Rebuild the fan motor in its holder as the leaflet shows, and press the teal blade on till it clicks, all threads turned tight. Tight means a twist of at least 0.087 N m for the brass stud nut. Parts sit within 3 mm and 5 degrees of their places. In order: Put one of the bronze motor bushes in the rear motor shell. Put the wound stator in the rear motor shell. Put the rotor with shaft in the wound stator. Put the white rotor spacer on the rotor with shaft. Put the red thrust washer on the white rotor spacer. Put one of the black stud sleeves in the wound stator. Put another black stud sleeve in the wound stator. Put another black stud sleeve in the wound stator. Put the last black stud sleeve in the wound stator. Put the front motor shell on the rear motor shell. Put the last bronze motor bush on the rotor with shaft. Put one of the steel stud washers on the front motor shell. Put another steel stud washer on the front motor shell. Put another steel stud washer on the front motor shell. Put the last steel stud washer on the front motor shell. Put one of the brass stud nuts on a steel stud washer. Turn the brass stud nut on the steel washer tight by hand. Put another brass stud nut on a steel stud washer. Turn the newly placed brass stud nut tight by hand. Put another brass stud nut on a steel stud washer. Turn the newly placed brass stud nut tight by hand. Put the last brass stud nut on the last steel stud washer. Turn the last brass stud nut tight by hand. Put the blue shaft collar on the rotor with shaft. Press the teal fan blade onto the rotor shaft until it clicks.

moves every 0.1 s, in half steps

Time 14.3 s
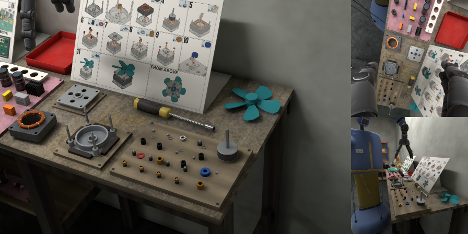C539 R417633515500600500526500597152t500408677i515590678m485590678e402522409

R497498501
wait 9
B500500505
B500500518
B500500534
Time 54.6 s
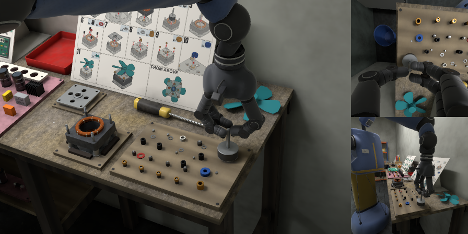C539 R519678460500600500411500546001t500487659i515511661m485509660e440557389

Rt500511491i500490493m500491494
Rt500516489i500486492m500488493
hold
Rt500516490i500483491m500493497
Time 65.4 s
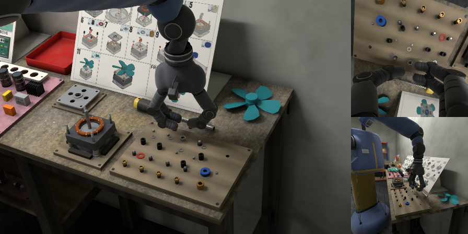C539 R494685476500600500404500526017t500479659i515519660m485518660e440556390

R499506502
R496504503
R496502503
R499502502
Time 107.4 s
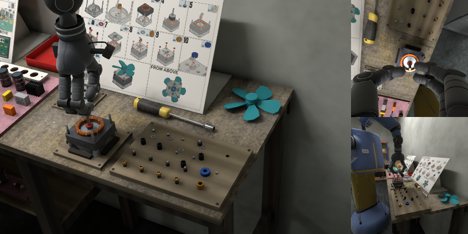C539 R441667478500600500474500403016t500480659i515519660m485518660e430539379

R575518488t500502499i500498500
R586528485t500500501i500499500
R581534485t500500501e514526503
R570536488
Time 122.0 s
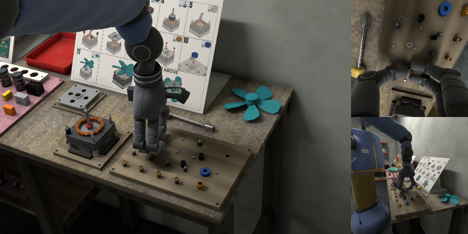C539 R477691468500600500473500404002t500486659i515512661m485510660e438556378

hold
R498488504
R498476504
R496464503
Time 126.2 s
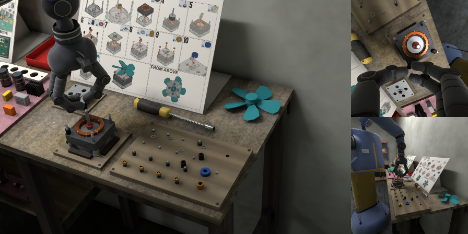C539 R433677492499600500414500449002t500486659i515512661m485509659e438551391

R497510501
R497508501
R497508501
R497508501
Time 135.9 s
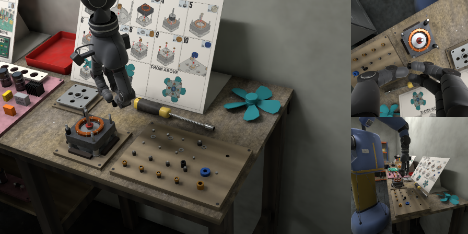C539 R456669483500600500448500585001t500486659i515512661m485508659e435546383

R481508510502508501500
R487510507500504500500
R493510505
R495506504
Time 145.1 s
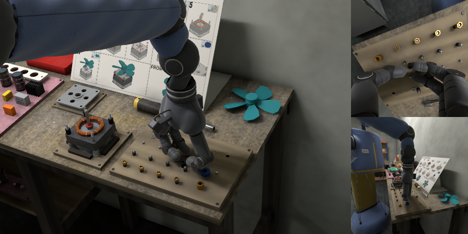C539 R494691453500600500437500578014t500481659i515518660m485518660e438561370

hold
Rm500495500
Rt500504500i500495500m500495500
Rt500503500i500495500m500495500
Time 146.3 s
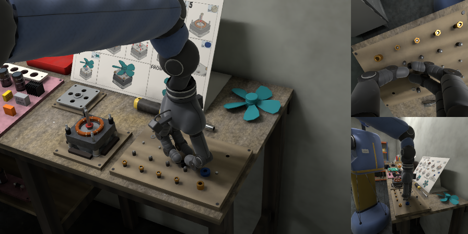C539 R494691453500600500437500578001t500487659i515513661m485509659e438561370

R497492501
R497484501
R495472502500504500500
R486462504498512499500
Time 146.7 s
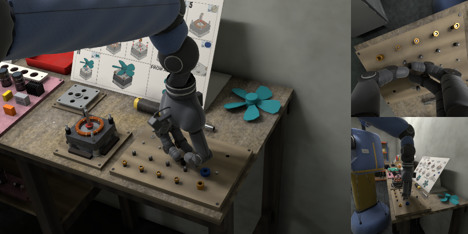C539 R494688453500600500438499579001t500487659i515513661m485509659e437560369

R473462508498526499500
R455468512500542500500
R442470514500556500500e492498477
R434474512500562500500
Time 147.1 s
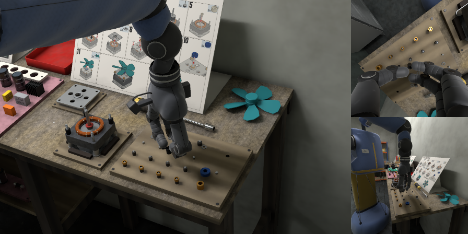C539 R486681455500600500464500593001t500487659i515513661m485509659e435558365

R432474516500564500500
R431476517499566502500
R431474517499566502500e496498491
R432474516499566502500e488468498
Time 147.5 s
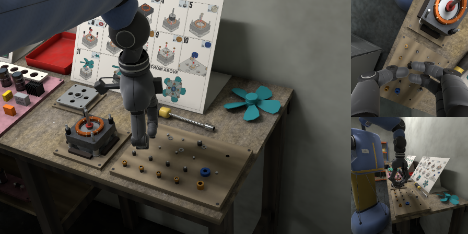C539 R471676457501600500512500599001t500487659i515513661m485509659e433558361

R432474516500564500500t500502499i500495497e487466500
R431474515499564502500e492486493
R433476514499564502500e496498491
R440478515499560502500e492478502
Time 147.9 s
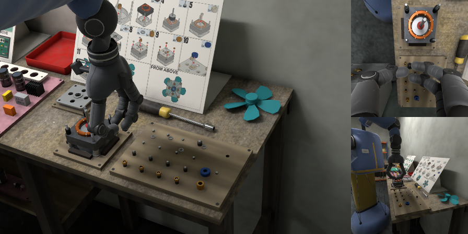C539 R457671460501600500557500582001t500487659i515513661m485509659e431552360

R445482513499552502500e487464507
R452484513500544500500e491478500
R463492509502534501500e497500496
R472500505501526503500
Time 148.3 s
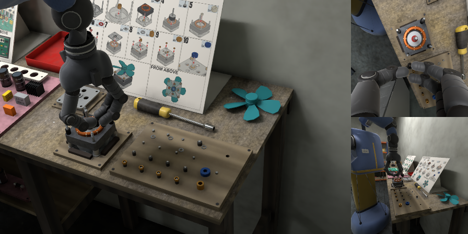C539 R447668462501600500581499559001t500487659i515513661m485509659e429547361

R482506504499518502500
R488510505500510500500
R493510505
R495508502
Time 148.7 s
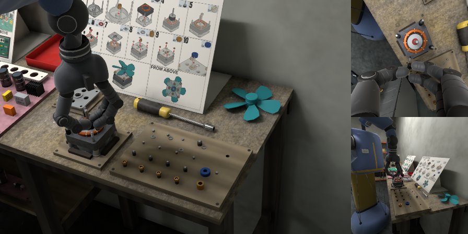C539 R444671463500600500586500551001t500487659i515513661m485509659e430549362

R497506501
hold
R499500502
hold
hold
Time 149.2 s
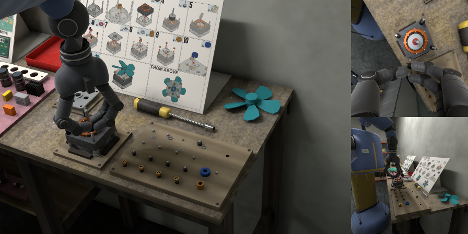C539 R444672463500600500586500552001t500487659i515513661m485509659e430550362

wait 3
R495498504
R493498508500502500500
R493500508
R494504506
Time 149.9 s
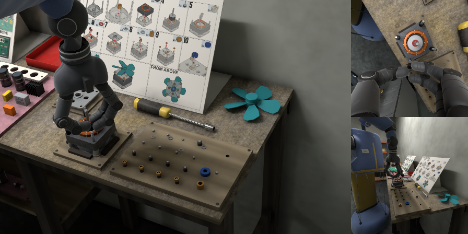C539 R443672464500600500586500551001t500487659i515513661m485509659e431550362

R495506504
R498508504
R498508504
R496508503
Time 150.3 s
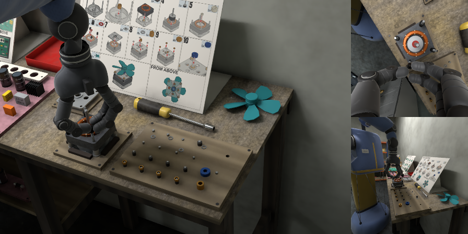C539 R443674464500600500586500551001t500487659i515513661m485509659e431551363

R497508501
R497508501
R497508501
R497508501
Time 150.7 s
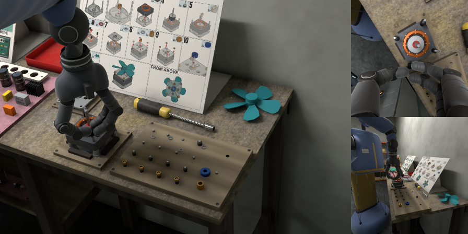C539 R443676464500600500586500551001t500487659i515513661m485509659e432553363

R499508502
R499508502
R497510501
R497510501e502504501
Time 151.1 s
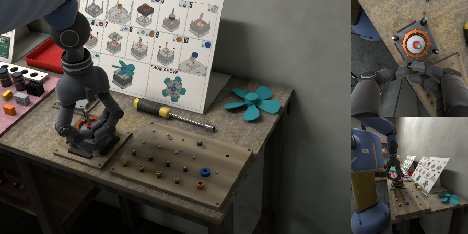C539 R443679464500600500586500551001t500487659i515513661m485509659e433554363

R497508501
R497508501
R497508501
R497508501
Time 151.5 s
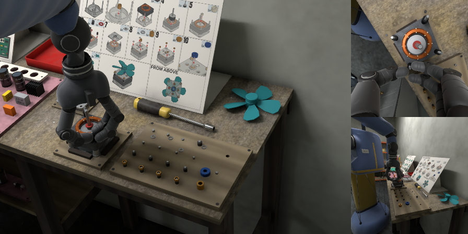C539 R443681464500600500586500551001t500487659i515513661m485509659e433555364

R497506501
hold
R497496501
hold
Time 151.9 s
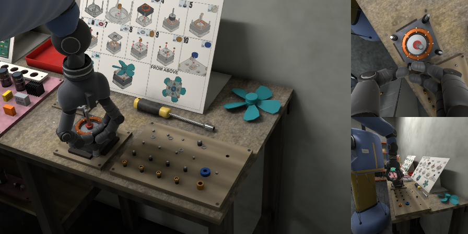C539 R443682464500600500586500551001t500487659i515513660m485509659e434555364

hold
hold
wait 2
R499496502t500501500i500497499
Rt500501500i500499500
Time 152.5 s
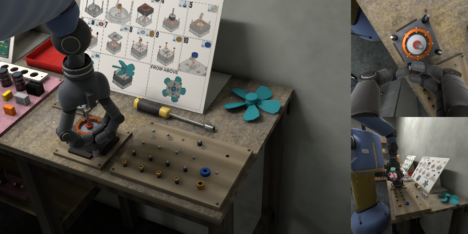C539 R443682464500600500586500551001t500487659i515513661m485509659e434555364

Rt500499500i500502500m500502500
Rt500497500i500503500m500503500
Rt500495500i500505500m500505500
Ri500503500m500506501
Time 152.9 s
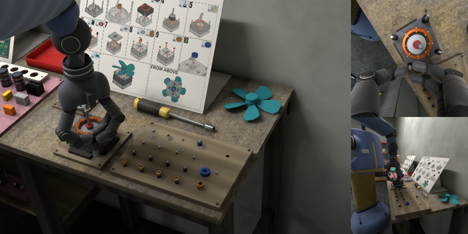C539 R443682464500600500586500551008t500483660i515516661m485512659e433555364

Rt500497500
Rt500499499
R496494503m500502500
R496478503m500501500
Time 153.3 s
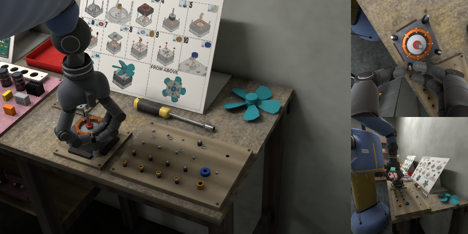C539 R443681464500600500586500551012t500482659i515517661m485516660e433555364

R498460504i500499499
R495446513500496500500
R490442527500492500500t500496500i500504499m500504500
R481454556498486499500t500492500i500508500m500508500e501466548
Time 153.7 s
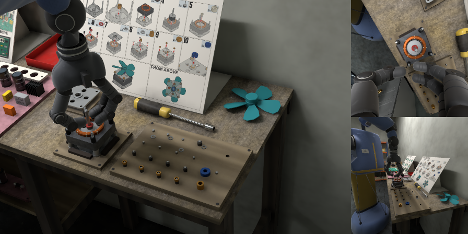C539 R442670468500600501584499554015t500480659i515518660m485518660e431550365

R476470582497480501500e513474577
R471486600499474502500e518486592
R469498604500472500500e519496595
R464502603500472500500m500501500e517500598
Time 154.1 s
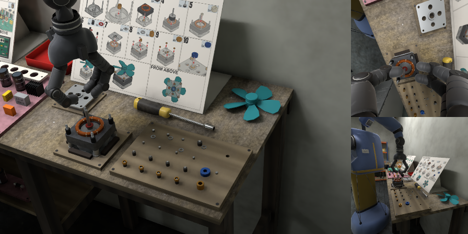C539 R436668486500600499574500568027t500474658i515524660m485524660e434545385

R463502605502474501500e514502599
R465504606503474499500e510502599
R467508603501472498500e507506600
R469518595500474500500e506516594
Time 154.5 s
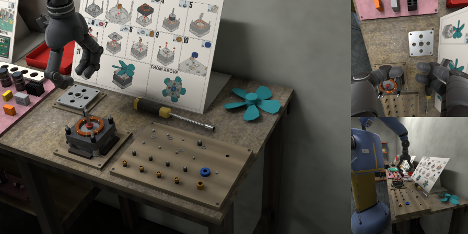C539 R428670511500600499556501583028t500474658i515524660m485524660e436545408

R472530585502478501500e507524583
R479542564503484499500e509530564
R486546542503490499500
R490542522503494499500
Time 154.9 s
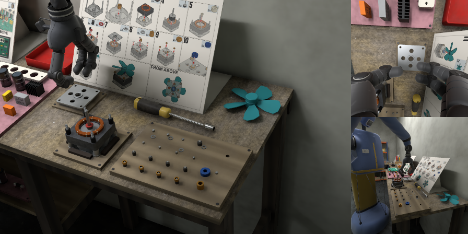C539 R424679523500600500547501588028t500474658i515524660m485524660e437550423

R494534511501496498500
R495524504
R497518505
R498512504
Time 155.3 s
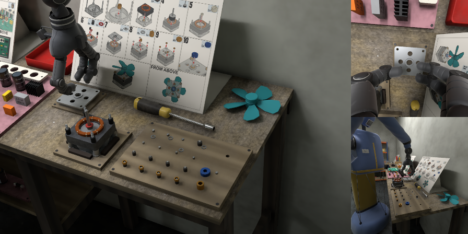C539 R424685524500600500546500589028t500474658i515524660m485524660e438554426

R497508501
hold
R497502501
hold
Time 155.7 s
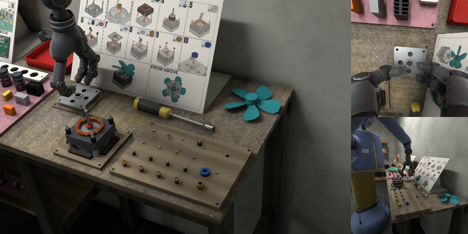C539 R424686524500600500546500589028t500474658i515524660m485524660e439555426

hold
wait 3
R492506502
R486514504500502500500
R489510503
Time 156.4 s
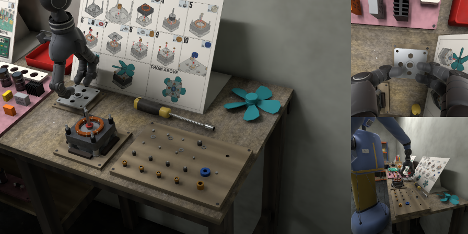C539 R423687524500600500546500589028t500474658i515524660m485524660e439557427

hold
hold
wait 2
R499500502
R499504502e499498502
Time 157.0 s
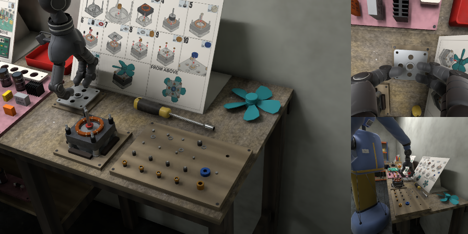C539 R422688524500600500547500588028t500474658i515524660m485524660e439557427

R496506503e500502504
R496508503
R499510502
R500510500
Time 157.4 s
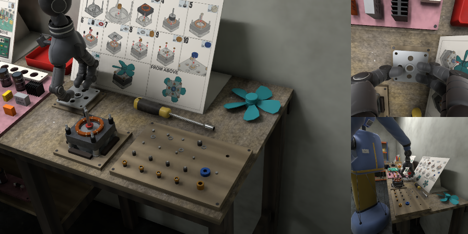C539 R422690524500600500547500588028t500474658i515524660m485524660e439558428

R498506499
R497504501
R497504501
R497506501
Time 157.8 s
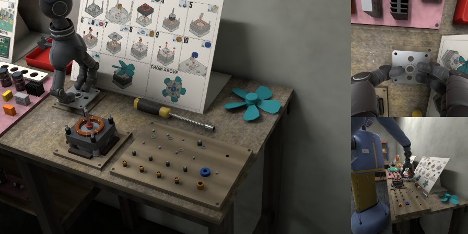C539 R422692524500600500547500588028t500474658i515524660m485524660e440559428

R499504502
R498502504
R498502504
R497502501
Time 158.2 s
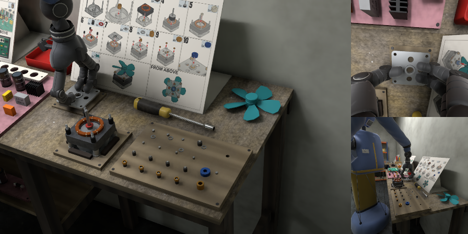C539 R422693524500600500547500588028t500474658i515524660m485524660e440560428

R497502501
R499498502
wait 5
R497498501t500505500i500496500m500496500
Ri500495500m500495500
